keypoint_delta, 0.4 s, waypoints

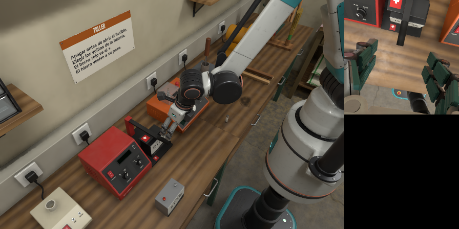R 8 679 584, -21 97 16, 60 0 80, 86. Camera 930, 0 72 69, 100 0 0

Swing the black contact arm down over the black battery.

R501494498498500497503500504
